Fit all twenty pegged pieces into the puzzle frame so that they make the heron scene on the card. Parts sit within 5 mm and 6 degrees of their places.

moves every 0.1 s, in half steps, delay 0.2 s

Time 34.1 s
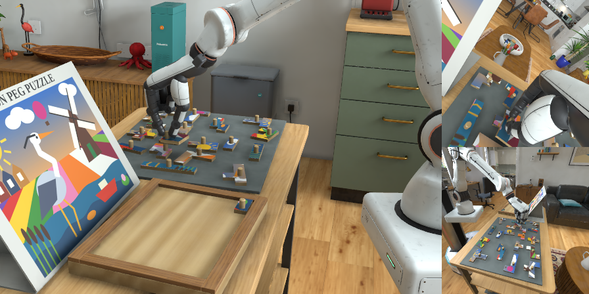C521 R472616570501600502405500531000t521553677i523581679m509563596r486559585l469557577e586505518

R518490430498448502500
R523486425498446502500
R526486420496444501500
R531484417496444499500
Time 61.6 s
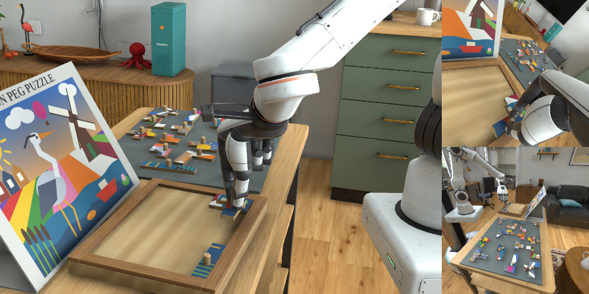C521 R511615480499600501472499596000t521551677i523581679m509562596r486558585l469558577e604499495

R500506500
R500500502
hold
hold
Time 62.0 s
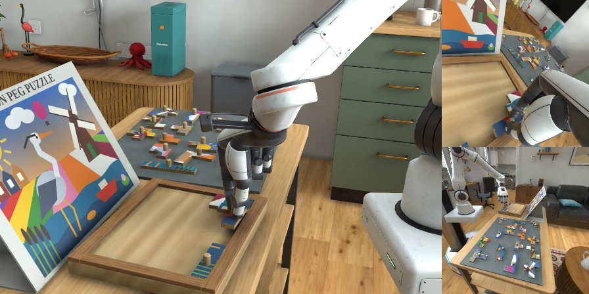C521 R511618480500600500472500596000t521551677i523581679m509562596r486558585l469558577e601500494

hold
hold
hold
R500500502
R499500504
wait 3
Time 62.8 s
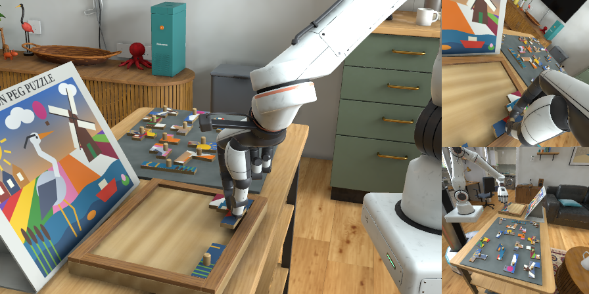C521 R511618481500600500472500596000t521551677i523581679m509562596r486558585l469558577e601500494

hold
R502500502
R502502502
R502506502
R502508500
R502508500
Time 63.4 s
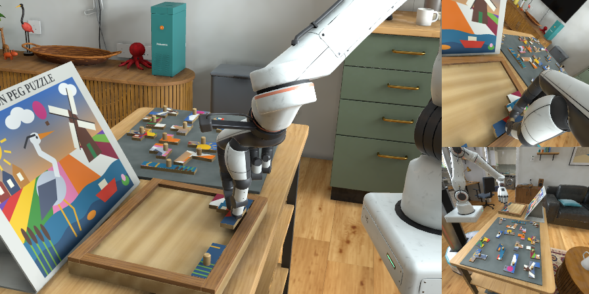C521 R511619481500600500472500596000t521551677i523581679m509562596r486558585l469558577e601500494

R502506502500498500500
R505506505
R505504505
R503504503
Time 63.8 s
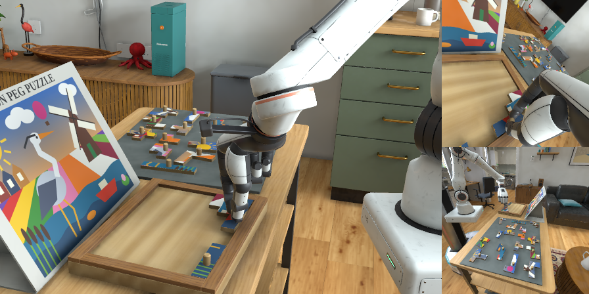C521 R511621481500600500471500596000t521551677i523581679m509562596r486558585l469558577e601500494

hold
hold
R502500502
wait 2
Rt501503499i500497499
Rt500501500i500499500
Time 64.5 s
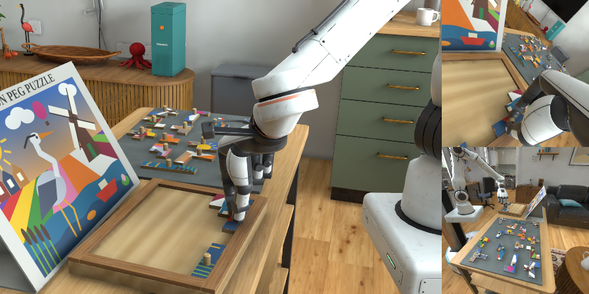C521 R512621481500600500471500596000t521551677i523580679m509562596r486558585l469558577e601500494

Rt500499500i500501500
Rt500498500i500502500
Rt500498500i500503500
Rt500497500i499503500
Rt500498500i499503500
Rt500499500
hold
Ri500502500m500500501
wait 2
Rt500501500m500500503r500500503l500499502
hold
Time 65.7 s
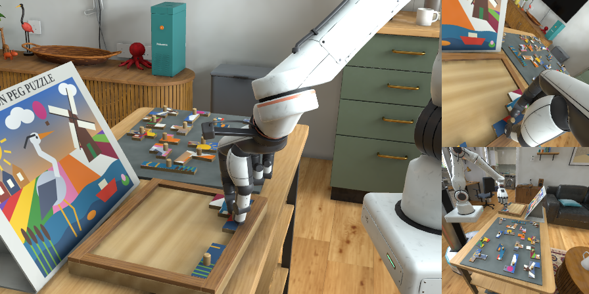C521 R512622481500600500471500596005t521547677i522584678m509562597r486558585l469558577e601500494

R502496500m500500503l500500502
R502488500r500499502l501500502
R499476506i500499500m500500503r500500503l500500502
R495466513l501499504
R488468534m499500503r500500503l501499503
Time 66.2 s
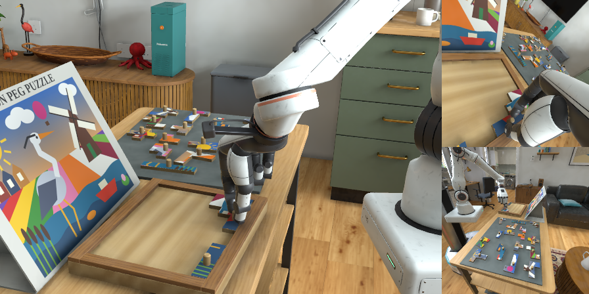C521 R512621481500600500471500596005t521548677i522586678m509562600r486558588l469557580e601500494

R479480565m499500503l500500502
R467490591r500499502l500499501
R462496606
R459498616l501499501
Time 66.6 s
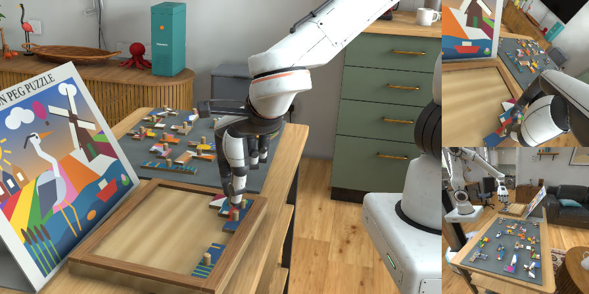C521 R510615486500600500471500596004t521548677i522585678m509562603r486558592l470556583e605499497

R459500618
R459500616503500503500
R457502615
R460506614
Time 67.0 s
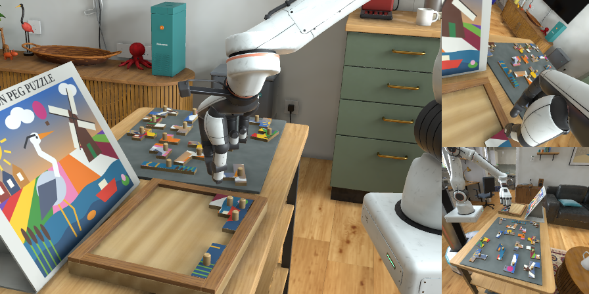C521 R501615509501600499471502596004t521548677i522585678m508562605r486557593l470555584e603499500

R459512618
R457512617
R457506617503500503500
R457502617
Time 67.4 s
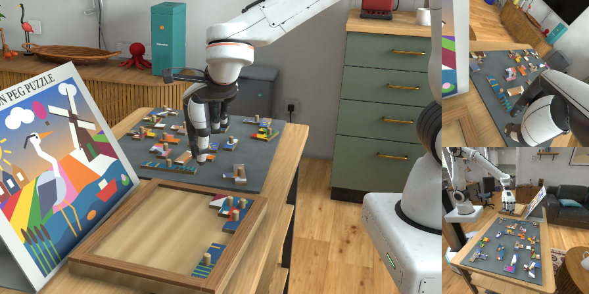C521 R491616537501600499470502596004t521548677i522585678m508562605r486557593l470555585e595501503

R459500618
R459500616
R459500618
R458500614
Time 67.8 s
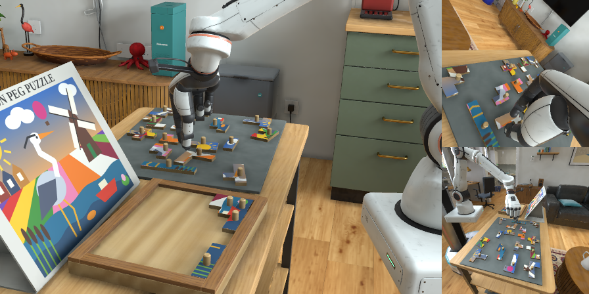C521 R482617562501600499470502595004t521548677i522585678m508562605r486557593l470555585e584504510

R457500615503500503500
R457500615503498503500
R457500617
R457500615
